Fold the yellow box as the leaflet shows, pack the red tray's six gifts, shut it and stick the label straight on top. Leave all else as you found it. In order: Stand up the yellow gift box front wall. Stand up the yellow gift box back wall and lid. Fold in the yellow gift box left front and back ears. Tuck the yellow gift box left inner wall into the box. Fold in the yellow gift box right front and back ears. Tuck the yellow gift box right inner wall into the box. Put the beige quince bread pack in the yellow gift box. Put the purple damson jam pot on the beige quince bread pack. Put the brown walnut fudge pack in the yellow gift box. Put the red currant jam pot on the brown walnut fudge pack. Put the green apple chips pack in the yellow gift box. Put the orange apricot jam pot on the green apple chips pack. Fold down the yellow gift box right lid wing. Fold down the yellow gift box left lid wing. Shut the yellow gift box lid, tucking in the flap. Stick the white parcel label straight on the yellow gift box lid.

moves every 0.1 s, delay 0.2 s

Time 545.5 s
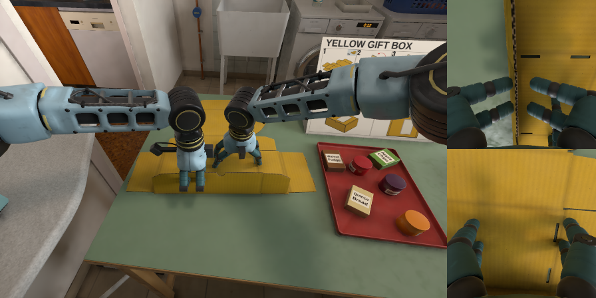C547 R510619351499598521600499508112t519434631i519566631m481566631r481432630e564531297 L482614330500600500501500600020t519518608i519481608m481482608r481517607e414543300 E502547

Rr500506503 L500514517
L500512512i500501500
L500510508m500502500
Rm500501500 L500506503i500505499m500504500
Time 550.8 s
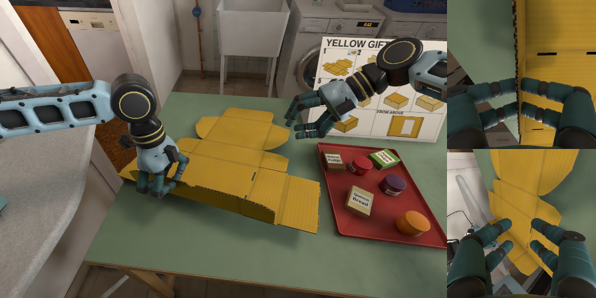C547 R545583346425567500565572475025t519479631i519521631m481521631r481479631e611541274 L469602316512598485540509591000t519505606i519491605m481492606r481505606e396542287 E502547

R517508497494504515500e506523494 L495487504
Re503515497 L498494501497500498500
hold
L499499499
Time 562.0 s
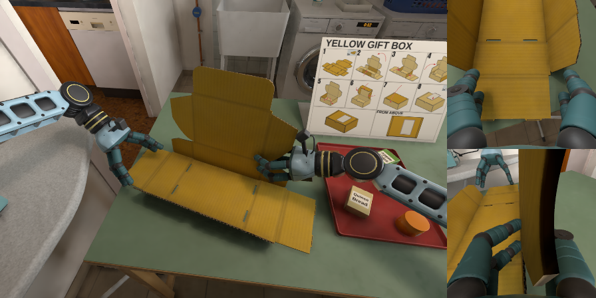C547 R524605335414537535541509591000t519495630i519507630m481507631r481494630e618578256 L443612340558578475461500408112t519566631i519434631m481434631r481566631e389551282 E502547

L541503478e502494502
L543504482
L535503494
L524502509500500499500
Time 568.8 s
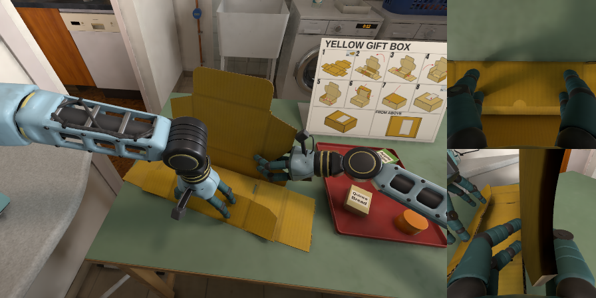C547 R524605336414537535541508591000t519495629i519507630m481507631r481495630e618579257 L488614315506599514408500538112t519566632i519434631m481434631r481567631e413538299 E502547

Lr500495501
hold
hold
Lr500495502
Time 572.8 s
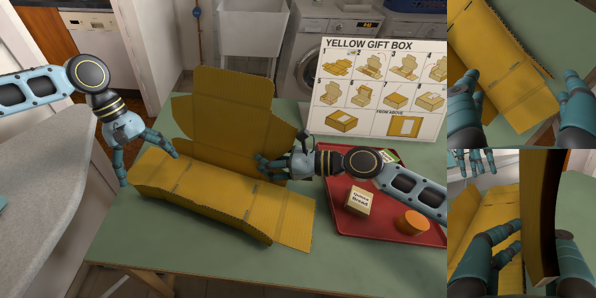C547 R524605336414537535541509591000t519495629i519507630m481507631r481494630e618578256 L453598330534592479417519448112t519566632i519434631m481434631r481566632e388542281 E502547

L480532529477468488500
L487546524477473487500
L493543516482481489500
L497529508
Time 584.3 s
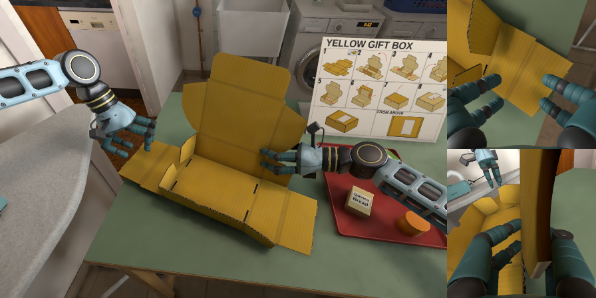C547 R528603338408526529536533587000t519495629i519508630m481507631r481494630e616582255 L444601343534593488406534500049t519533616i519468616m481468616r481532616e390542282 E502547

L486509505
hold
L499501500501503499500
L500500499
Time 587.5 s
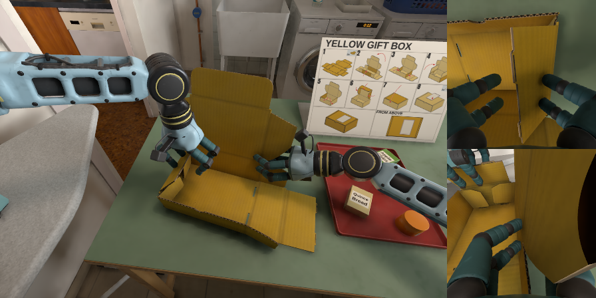C547 R524606336414537535541510591000t519496629i519508630m481506630r481494630e618578257 L480599328508600497408508538049t519533616i519467616m481467616r481532615e409531295 E502547

L446466523496500492500t500499499i500501499m500501499e466503477
L436470526495500490500e464506474
L429481529495500489500e467512476
L430490528495500489500e473516481
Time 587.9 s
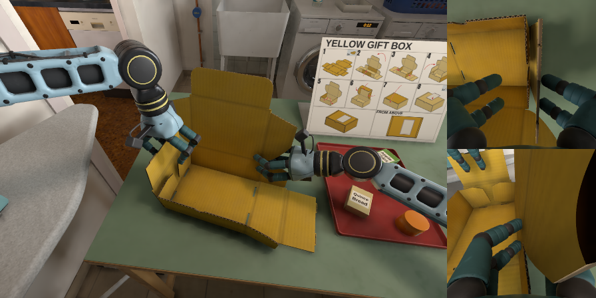C547 R524606336414537534541510591000t519496629i519508630m481506631r481494630e618578257 L468593333513599494409515538046t519531615i519469615m481469615r481531615e402532290 E502547

L447496521497500492500e483512488
L469499512
hold
hold
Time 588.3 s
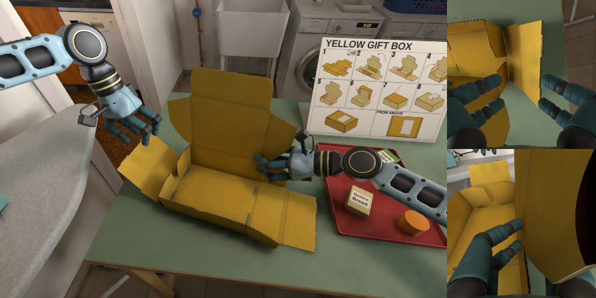C547 R524606336414537535541510591000t519496629i519508630m481506631r481494630e618578257 L449589341525596489411527537046t519531615i519469615m481469615r481531615e393536284 E502547

L498500500500500500500
hold
hold
R499507496503500498500 L488509500499499498500t500498499i500503499m500503499r500498499
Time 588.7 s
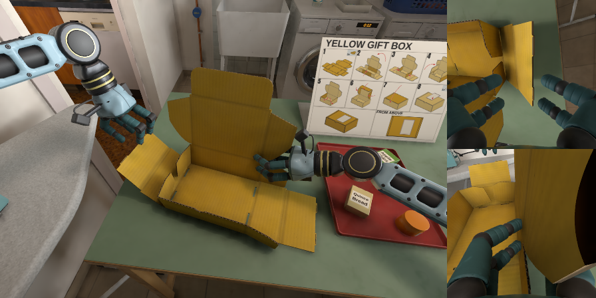C547 R524606336414537534541510591000t519496629i519508630m481506631r481494630e618578257 L447589342525596489411527537046t519531615i519469615m481469615r481531615e392537283 E502547

R498507494507500496500 L476519499498498495500t500496499i500506498m500507498r500494498
R497507492510500495500 L466527499497496493500t500498499i500502499m500502499r500498499
R497507492511500495500 L462530498497496492500t500500499i500500499r500500499
R497507492511499495500 L462531498497496492500
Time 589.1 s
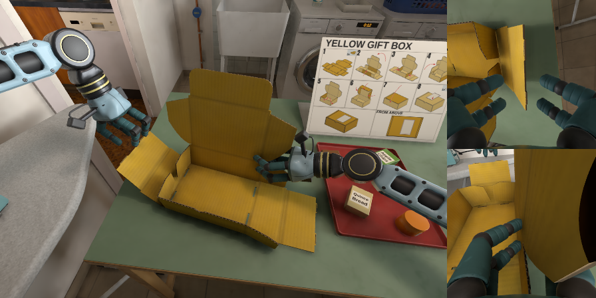C547 R524605335415537536541505591000t519496629i519508630m481506630r481494631e618578256 L443593342528595488412531535040t519529614i519472614m481472614r481528614e391539282 E502547

R497507493510499496500 L463530498498496493500
R498507495507499496500 L474522499
L485512500499498498500
hold
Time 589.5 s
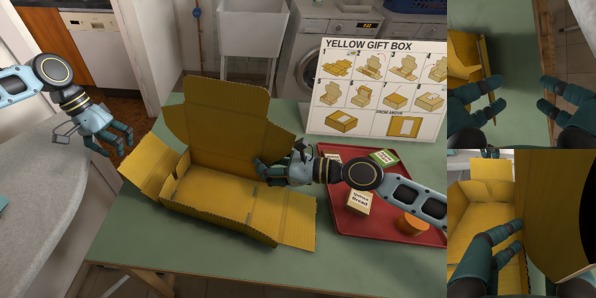C547 R523605333416536541541493591000t519496629i519508630m481506630r481494630e620577254 L431602341537592487413539530042t519529613i519471614m481472614r481529614e386545278 E502547

R500507499500500499500
L500500500500500500500
hold
hold
R500507500499500499500 L513509496497500492500e501504502
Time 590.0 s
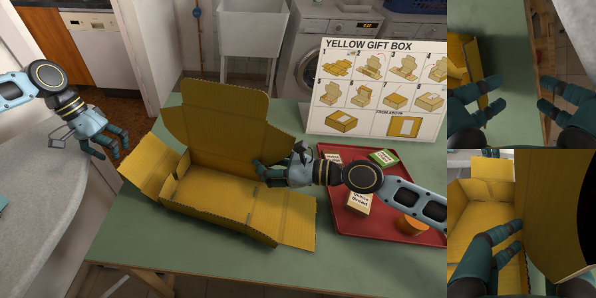C547 R523605333416536542541490591000t519496629i519508630m481506631r481494630e620576254 L429604341538591487413541529042t519529613i519471614m481471614r481529614e385546277 E502547

R500507501498500500500 L526516492495500484500e501509503
R500507501497500500500 L538509487493500480500e501509503
R500507501497500500500 L543494486494500481500e500506501
L544485485495500483500e500503501
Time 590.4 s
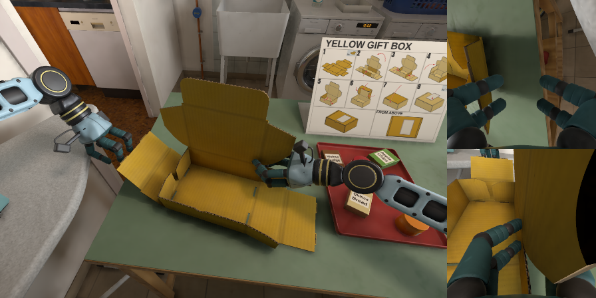C547 R523605333416535542541491591000t519496629i519508630m481506631r481494630e620577254 L433607340547587484418549528042t519529613i519471613m481471614r481529614e385547277 E502547

R500507500498499499500 L542485486495500485500e500502500
L540490486496500489500
R500507500 L538494487i500499500
L536498488
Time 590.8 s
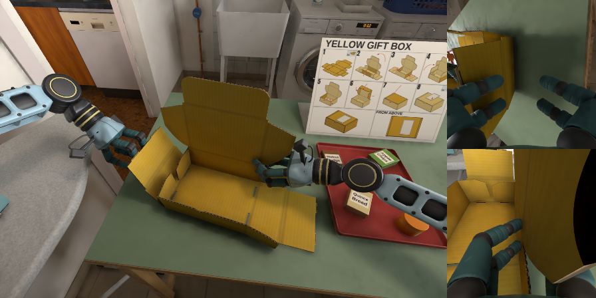C547 R523606333416536540541493591000t519496629i519508630m481506631r481494630e620577254 L447604335561576479428565524042t519529613i519471613m481471614r481529614e385549277 E502547

L534502488
L532507489
L530511490501500501500t500501501i500498501m500498501r500502501
L528512491503500508500e507493508
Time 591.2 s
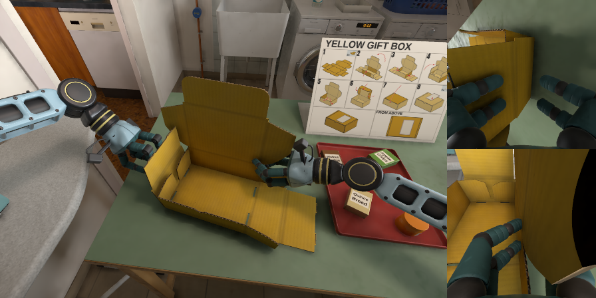C547 R523606333416536540541493591000t519496629i519508630m481506631r481494630e620577254 L459603331564574478430568523042t519529613i519471613m481471614r481529614e386550278 E502547

L525513491506500517500t500499500i500501500m500499500r500499500e512486513
L521514493508500524500t500499499i500501499m500500499r500498499e516479516
L517516494510500528500t500499500r500499500e521476519
L513517496510500528500t500497499i500504499m500503499r500496498
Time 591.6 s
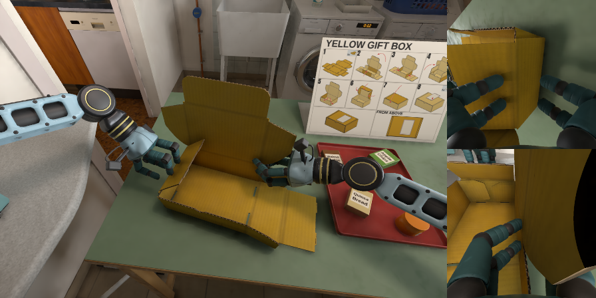C547 R524605333416536540541493591000t519496629i519508630m481506631r481494630e620577254 L467607328556580480424560526042t519529614i519471613m481472613r481530614e388548281 E502547

L508518497509500526500t500495498i500507498m500506498r500493497
L505519498508500525500t500497498i500505499m500505499r500495498
L503519499508500525500t500498498i500503499m500503499r500497498
L502519500508500525500
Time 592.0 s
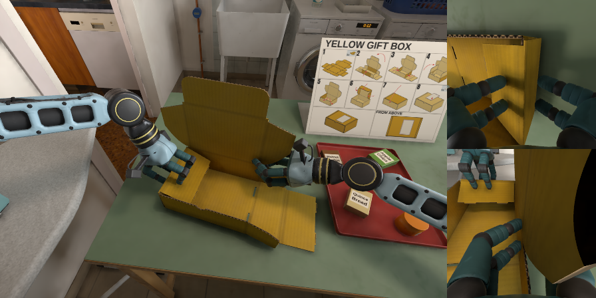C547 R523606333416536540541493591000t519496629i519508630m481506631r481494630e620577254 L470612327531595489410533530033t519525612i519476611m481476611r481525612e394541287 E502547

L500519500508500523500t500499498i500501499m500501499r500501498
L498517501506500517500i500499499m500499499e524490513
L496515502t500498499i500501499m500501499r500498499e515495508
L495512502t500498499i500502499m500502499r500497499
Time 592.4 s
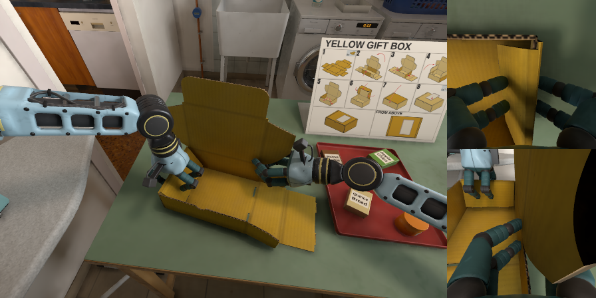C547 R523605333416536540540493591000t519496629i519508630m481506631r481494630e619577254 L471618327505600497405506532030t519524610i519477610m481477610r481524610e404537293 E502547

L494509502t500496498i500506498m500506498r500494497
L495507501
L495506501t500497498i500505498m500505498r500495497
L494506502i500505498m500505498
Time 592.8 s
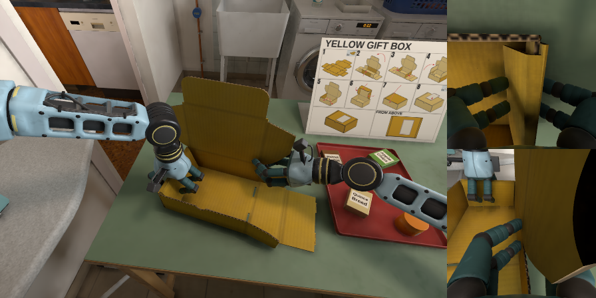C547 R523606333416536540540493591000t519496629i519508630m481506631r481494630e619577254 L469621328500600500405500532026t519521608i519479608m481479608r481520608e407536295 E502547

L493506502t500498499i500505498m500505498r500497499
L493505502i500505498m500505498
L493504502500500499500t500498499i500506498m500506498r500496498
L493503502499500496500i500507498m500507498
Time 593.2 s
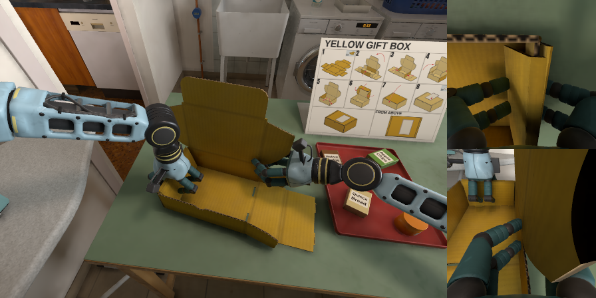C547 R523606333416536540540493591000t519496629i519508630m481506631r481494630e619577255 L469622328500600500405500532022t519519607i519480607m481480607r481517607e407536296 E502547

L494503502497500493500t500498499i500508497m500507497r500496498
L494503501496500490500m500508497r500495498
L495502501496500489500t500498498i500509496m500509496r500495497
L495502501497500489500t500498498m500510495r500495497
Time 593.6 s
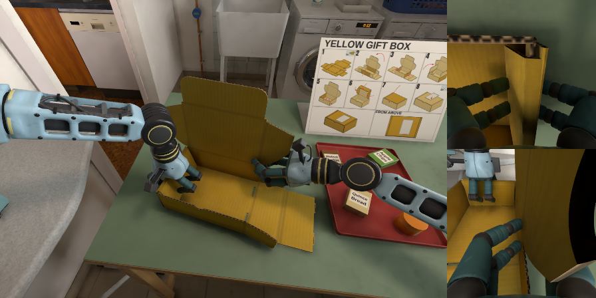C547 R522606333416536540540493591000t519496629i519508630m481506630r481494631e619577255 L468622328504600498405504532021t519517607i519480607m481480607r481516606e405537295 E502547

L495501501497500491500i500511495r500495497
Lt500497498i500511494m500511494r500495497
Li500512493m500512493r500494497
Lt500497497
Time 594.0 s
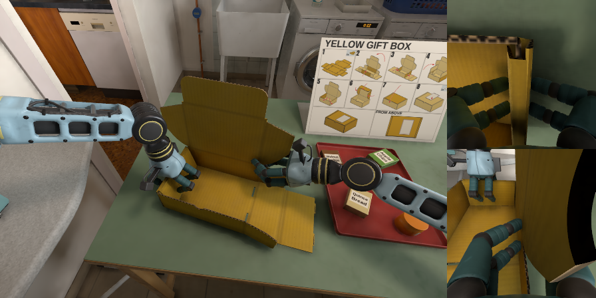C547 R522606333416536540540493591000t519496629i519508630m481506630r481494631e619577255 L469622328514599495406515532020t519517607i519480608m481480608r481515605e401540293 E502547

Lt500497497i500512492m500513492r500494497
Lt500497497i500512492
Lt500497497i500510493r500494497
Lt500497497r500494497
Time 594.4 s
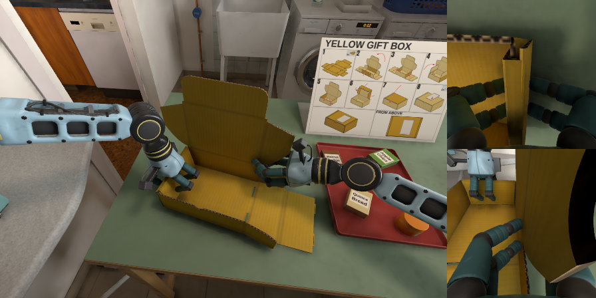C547 R523606333416536540540493591000t519496629i519508630m481506630r481494631e619577254 L469622328515599494407516532015t519515606i519484606m481484607r481513605e400540292 E502547

Li500508495r500494497
Lt500497496i500508494m500509494r500494496
Li500508494m500509494
Lt500497496i500508494m500508494r500494496
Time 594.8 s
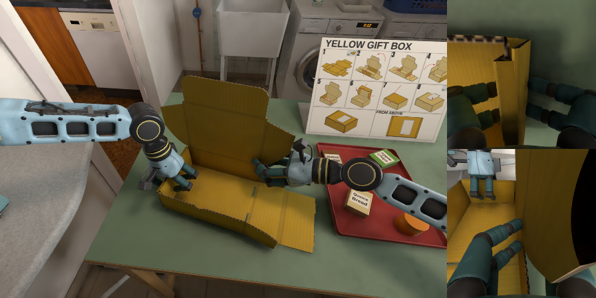C547 R523606333416536540541494591000t519496629i519508630m481506630r481494631e619577254 L468622328515599494407516532010t519514606i519487605m481487605r481511604e400540292 E502547

Lt500492495i500512493m500512493r500489495
Lt500491495
L499500500501500502500t500495497i500508496m500508496r500492497
L498501500503501507500t500498499i500506497m500506496r500495498
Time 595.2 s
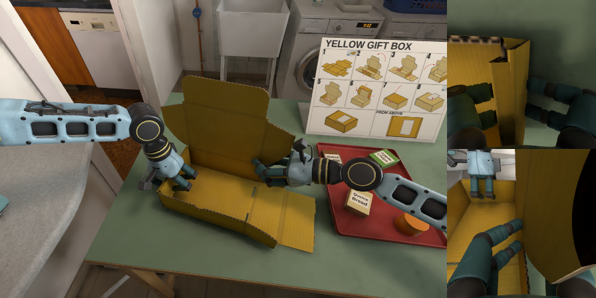C547 R523606333416536540541494591000t519496629i519508630m481506630r481494631e619577254 L468622328515599494406516531004t519511606i519490604m481490605r481510604e400541292 E502547

L498504500504501511500t500499500i500505498m500505497r500496499
L498508500504501513500t500501500i500504498m500504498r500497499e519490510
L498511500503500511500t500501500i500503498m500503498r500498499
L498514500502500507500i500502499m500502499
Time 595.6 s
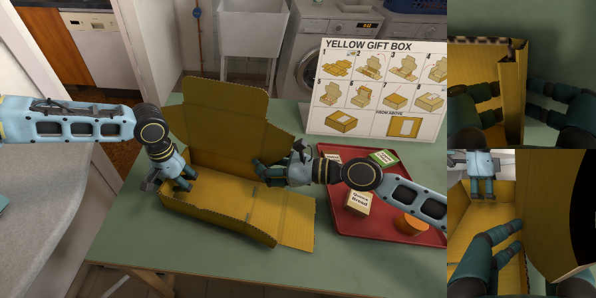C547 R523606333416536540541493591000t519496629i519508630m481506630r481494631e619577254 L468623328508600498406508532005t519511606i519490606m481490606r481510605e402539293 E502547

L498515500t500501501i500501501m500501500r500499501
L498515500m500501501
L498512500i500501501m500501501
Li500500501m500500501r500499501
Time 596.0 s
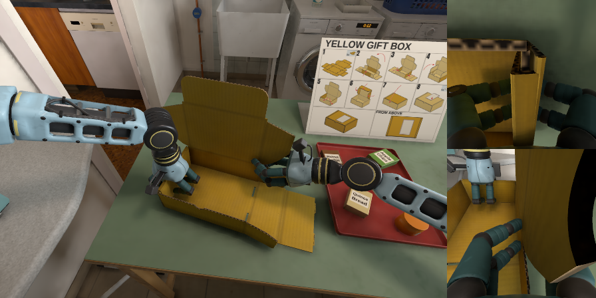C547 R523605333416536540540493591000t519496629i519508630m481506630r481494631e619577255 L467625329500600500405500532006t519513607i519490605m481490605r481511605e407537296 E502547

L498509500
L499504500
L499502500m500501501
L499502500
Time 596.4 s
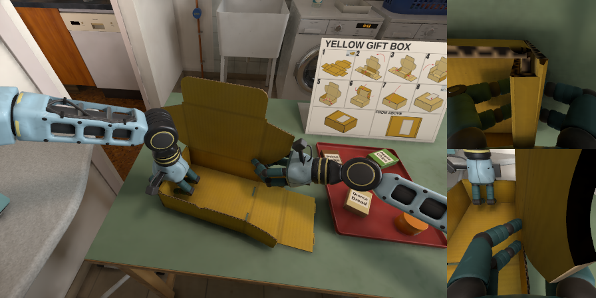C547 R523606333416536540540493591000t519496629i519508630m481506631r481494630e619577255 L467625329500600501405500532007t519513607i519489606m481489606r481511606e407538296 E502547

Lr500499500
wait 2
Rt499513493i500475485m500476485r500522487
Rt499491504i500497500m500498500r500501500
Rt500449506i500544505m500546505r500454505
Rt500424493i500573493m500577491r500426493
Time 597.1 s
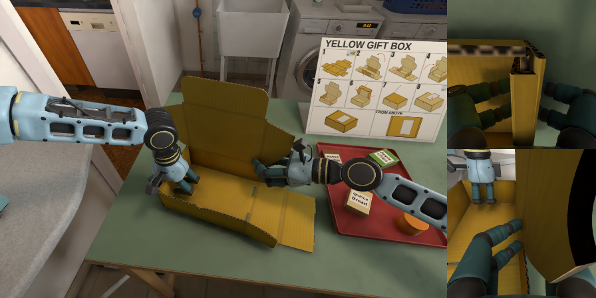C547 R523605333416536540540493591000t519495629i519508630m481506631r481493631e619577255 L467625328500600500405500532008t519513607i519489606m481489607r481511606e407537296 E502547

Rt500429482i500577483m500579482r500421481
Rt500461482i500548481m500552478r500447476 L499502499
Rt500480485i500527482m500526482r500474482
Rr500490491
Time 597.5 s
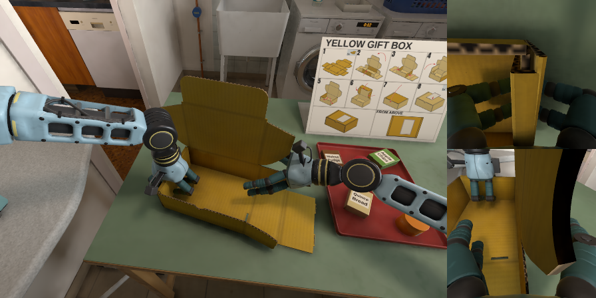C547 R523607333416537540540494591112t519419623i519576627m481578626r481422626e619577254 L467625328500600500405500532008t519513607i519489606m481489607r481511606e406537295 E502547

Rt500494495
R508499496499500498500m500502498r500498498 Lt500497498i500505497m500505497r500495497
R523498489497499494500 Lt500493495i500510493m500510492r500490493
R537497483495498491500i500501499 Lt500492494i500512490m500512490r500488490
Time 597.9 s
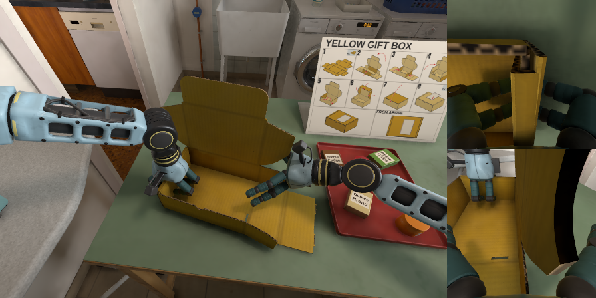C547 R523607333416537540540493591112t519406613i519593614m481593614r481406614e619577254 L467625328500600500405500532008t519513607i519489606m481489607r481511606e406537295 E502547

R545497479493498488500 Lt500494495r500488491
R548497478492497487500 Li500511491
R549496478492497487500 Lm500511491
R541497481494497489500
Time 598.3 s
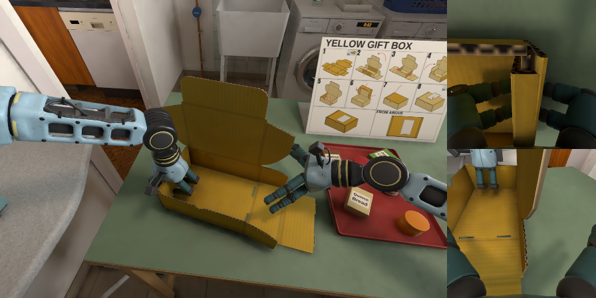C547 R534607327420547536538494592112t519405613i519594613m481593614r481405613e623570248 L467625328500600500405500532004t519511606i519491606m481490606r481510606e406537295 E502547

R526498488496498493500 Lt500495496
R506501490497499495500 L499501499
R487505488497499495500 L498499499
R474509482496498493500 L490497502
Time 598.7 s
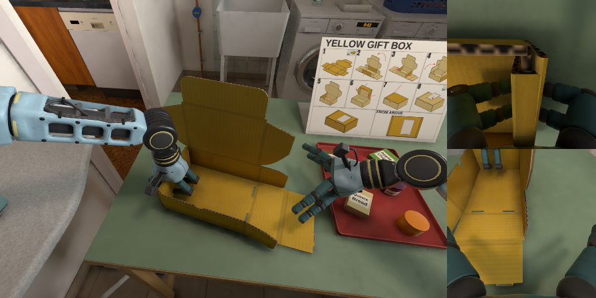C547 R547606322424558531536496593112t519405613i519594613m481593614r481405613e626561240 L467625328500600500405500532003t519511606i519491606m481491606r481510606e406537295 E502547

R467511479496497492500 L477494508
R464512477495497491500 L465495513
R463513477495498491500 L457499517500499500500e475512485
R470510481496498493500 L462504515
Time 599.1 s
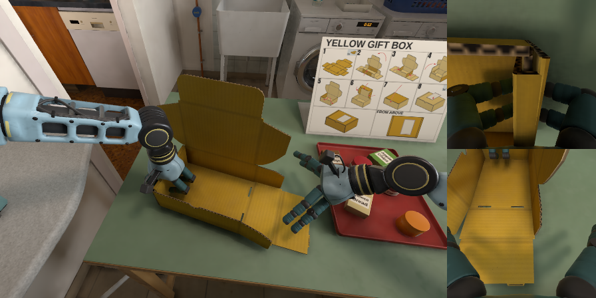C547 R539609316428564527533498594112t519405613i519594613m481593614r481405613e626562241 L463624329500600500405500532003t519511606i519491606m481490606r481510606e404537293 E502547

R481506487498499495500 L474507509
L487506504
hold
hold
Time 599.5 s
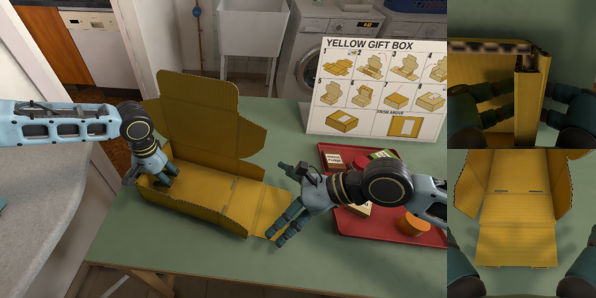C547 R531612311433571523532499595112t519405613i519594613m481593614r481405613e624567247 L453625334500600500405500532003t519511606i519491606m481490606r481510606e398540289 E502547

R499500500
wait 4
R498500500
R497501500
hold
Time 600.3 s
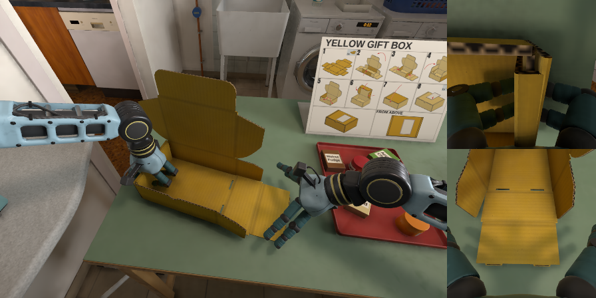C547 R530613311433571523532499595112t519405613i519594613m481593614r481405613e624568248 L452625334500600500405500532003t519511606i519491606m481490606r481510606e397541289 E502547

hold
hold
R486503499500501500500e496505510
R474506499500502500500
R469508501
